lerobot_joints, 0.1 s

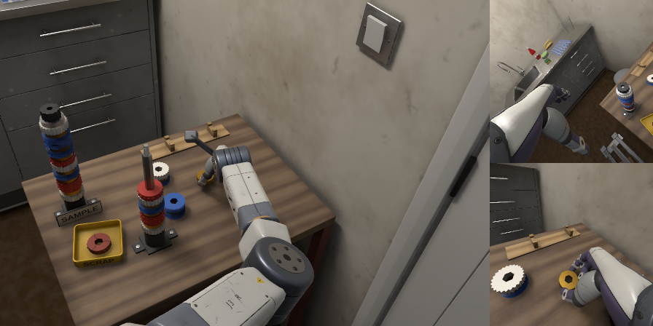R joints 47 48 -49 55 59 -36 47, 713 -464 26, 26 37 -89, 82 -58 0, 22, tips 15 21 124, 15 72 125, 6 44 69, -9 40 61, -21 39 55. L joints 101 11 -70 78 62 -97 60, 625 -8 417, 0 0 -100, -100 0 0, 96, tips 15 12 123, 21 -106 124, 4 -106 125, -13 -107 122, -28 -104 102. Torso joints 650. Base. Camera -76 -297 828, 69 -23 -68, -25 -97 7
{"right_j1.pos": 47.3, "right_j2.pos": 47.7, "right_j3.pos": -48.8, "right_j4.pos": 55.2, "right_j5.pos": 59.3, "right_j6.pos": -35.6, "right_j7.pos": 46.8, "right_grip.pos": 23, "right_thumb_x.pos": 15.0, "right_thumb_y.pos": 20.8, "right_thumb_z.pos": 124.2, "right_index_x.pos": 15.0, "right_index_y.pos": 72.1, "right_index_z.pos": 125.4, "right_middle_x.pos": 6.4, "right_middle_y.pos": 43.7, "right_middle_z.pos": 68.7, "right_ring_x.pos": -9.4, "right_ring_y.pos": 40.0, "right_ring_z.pos": 61.3, "right_little_x.pos": -20.8, "right_little_y.pos": 39.4, "right_little_z.pos": 55.4, "left_j1.pos": 101.1, "left_j2.pos": 11.4, "left_j3.pos": -70.1, "left_j4.pos": 77.6, "left_j5.pos": 61.9, "left_j6.pos": -97.4, "left_j7.pos": 59.9, "left_grip.pos": 100, "left_thumb_x.pos": 15.1, "left_thumb_y.pos": 12.0, "left_thumb_z.pos": 123.1, "left_index_x.pos": 21.1, "left_index_y.pos": -105.7, "left_index_z.pos": 124.2, "left_middle_x.pos": 4.0, "left_middle_y.pos": -106.2, "left_middle_z.pos": 125.3, "left_ring_x.pos": -12.5, "left_ring_y.pos": -106.9, "left_ring_z.pos": 121.5, "left_little_x.pos": -28.1, "left_little_y.pos": -104.4, "left_little_z.pos": 102.2, "t1.pos": 649.9, "forward.pos": 0.0, "left.pos": 0.0, "turn_left.pos": 0.0}

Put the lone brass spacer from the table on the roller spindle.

{"right_j1.pos": 48.0, "right_j2.pos": 51.4, "right_j3.pos": -47.9, "right_j4.pos": 62.1, "right_j5.pos": 59.6, "right_j6.pos": -40.0, "right_j7.pos": 48.1, "right_grip.pos": 8, "right_thumb_x.pos": 16.2, "right_thumb_y.pos": 38.4, "right_thumb_z.pos": 120.3, "right_index_x.pos": 17.1, "right_index_y.pos": 54.2, "right_index_z.pos": 121.3, "right_middle_x.pos": 6.4, "right_middle_y.pos": 43.7, "right_middle_z.pos": 66.7, "right_ring_x.pos": -9.9, "right_ring_y.pos": 40.0, "right_ring_z.pos": 59.1, "right_little_x.pos": -20.7, "right_little_y.pos": 39.4, "right_little_z.pos": 54.2, "left_j1.pos": 101.1, "left_j2.pos": 11.5, "left_j3.pos": -70.1, "left_j4.pos": 77.7, "left_j5.pos": 61.9, "left_j6.pos": -97.4, "left_j7.pos": 60.0, "left_grip.pos": 100, "left_thumb_x.pos": 15.1, "left_thumb_y.pos": 12.0, "left_thumb_z.pos": 123.1, "left_index_x.pos": 21.1, "left_index_y.pos": -105.7, "left_index_z.pos": 124.2, "left_middle_x.pos": 4.0, "left_middle_y.pos": -106.2, "left_middle_z.pos": 125.3, "left_ring_x.pos": -12.5, "left_ring_y.pos": -106.9, "left_ring_z.pos": 121.5, "left_little_x.pos": -28.1, "left_little_y.pos": -104.4, "left_little_z.pos": 102.2, "t1.pos": 650.0, "forward.pos": -0.2, "left.pos": -0.1, "turn_left.pos": 0.0}
